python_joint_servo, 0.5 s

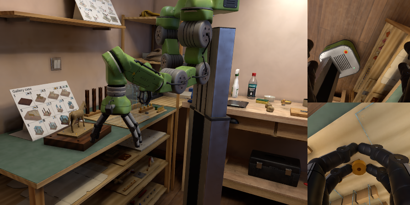R joints 83 -29 61 72 132 131 30, 120 -541 925, 0 -1 -100, 95 31 -1, 0, tips 19 -7 146, 18 6 146, -18 18 147, -18 -17 147. L joints 35 -9 79 42 120 148 -118, 440 449 1046, 0 0 -100, 92 -39 0, 126, tips 18 74 147, 18 -74 147, -18 -74 147, -18 74 147. Torso joints 818. Base. Camera 524 1223 1356, -25 -94 -23, -97 25 4
right.servo_j([1.455, -0.504, 1.069, 1.262, 2.303, 2.293, 0.531])
right.gripper.move(0.000)
right.move_thumb(0.019, -0.007, 0.146)
right.move_index(0.018, 0.006, 0.146)
right.move_middle(-0.018, 0.018, 0.147)
right.move_ring(-0.018, -0.017, 0.147)
left.servo_j([0.611, -0.163, 1.385, 0.741, 2.093, 2.579, -2.063])
left.gripper.move(0.126)
left.move_thumb(0.018, 0.074, 0.147)
left.move_index(0.018, -0.074, 0.147)
left.move_middle(-0.018, -0.074, 0.147)
left.move_ring(-0.018, 0.074, 0.147)
torso.move(0.818)
base.move(0.000, 0.000, 0.000)

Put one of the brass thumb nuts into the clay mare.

right.servo_j([1.104, -0.483, 1.148, 1.258, 2.163, 2.489, 0.695])
right.move_thumb(0.019, -0.005, 0.145)
right.move_index(0.018, 0.003, 0.145)
right.move_middle(-0.018, 0.012, 0.145)
right.move_ring(-0.018, -0.011, 0.145)
